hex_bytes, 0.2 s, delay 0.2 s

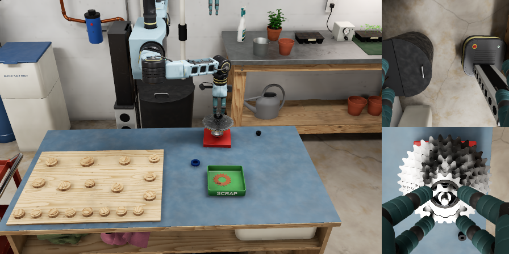R 129 854 1375, 0 100 0, 5 0 100, 24, tips 19 -20 131, 19 20 131, -19 20 131, -19 -20 130. L 136 633 2153, 0 100 0, -1 0 -100, 112, tips 19 66 131, 19 -66 131, -19 -66 131, -19 66 131. Base. Camera 1031, 0 57 82, 100 0 0

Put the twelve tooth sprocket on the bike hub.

7F980585F800800800EB5800800800800800800800800800800800800800800800800800800000800800800800800800800800800800800800800800800
